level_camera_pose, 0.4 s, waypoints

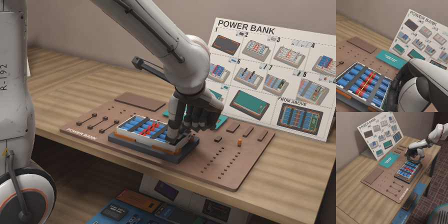R 46 481 875, -18 98 9, 49 1 87, 3, tips 24 48 154, 26 83 157, 9 62 105, -14 57 93, -30 55 84. Camera 527, 2 43 90, 100 -4 0
R512620469482598509549501587003t500500500i500500500m500500500r500500500l500500500

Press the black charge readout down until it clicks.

R512623469482598509549501587002t500502501i500501500m500500501l500500501
